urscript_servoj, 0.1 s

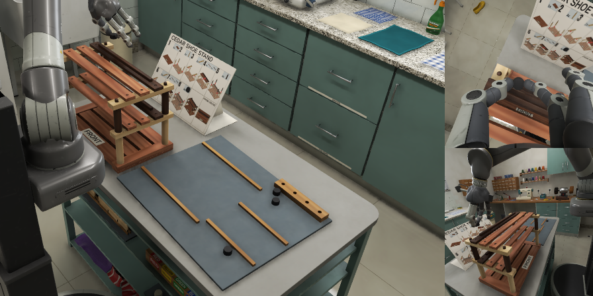R joints -65 45 -25 66 -7 61 97, 583 562 364, 34 13 -93, 37 -93 1, 20, tips 0 -24 176, 30 94 176, 0 20 178, -30 93 176. Torso joints 873. Base. Camera -329 -988 1131, 57 57 -59, 74 -67 8
servoj([-1.1283, 0.7885, -0.4346, 1.1572, -0.1271, 1.0647, 1.6937])
rq_move(221)
set_thumb([0.000, -0.024, 0.176])
set_index([0.030, 0.094, 0.176])
set_middle([0.000, 0.020, 0.178])
set_ring([-0.030, 0.093, 0.176])
set_torso([0.873])
set_base([0.000, 0.000, 0.0000])

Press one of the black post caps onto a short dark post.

servoj([-1.1407, 0.8976, -0.4415, 0.9833, -0.1411, 1.1490, 1.7403])
rq_move(247)
set_thumb([0.000, -0.014, 0.172])
set_index([0.030, 0.095, 0.176])
set_middle([0.000, 0.004, 0.172])
set_ring([-0.030, 0.094, 0.176])
set_base([0.000, 0.000, 0.0004])
